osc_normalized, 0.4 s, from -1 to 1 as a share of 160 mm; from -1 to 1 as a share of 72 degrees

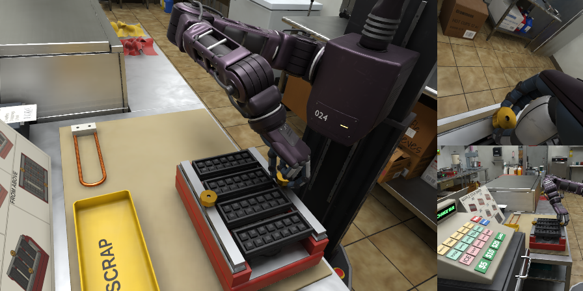R 385 34 114, -1 0 -100, -29 96 1, 23, tips 13 21 105, 20 57 105, 5 56 105, -8 35 48, -18 35 43. Base. Camera 797 207 484, -62 -51 -60, -70 71 11

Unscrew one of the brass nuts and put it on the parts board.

[-0.003, -0.002, 0.000, 0.001, -0.003, 0.035, 0.00, 0.000, -0.072, 0.004, 0.001, 0.064, 0.003, -0.001, 0.070, 0.004, 0.000, 0.000, 0.000, -0.001, -0.005, 0.010, 0.000, 0.000, 0.000]
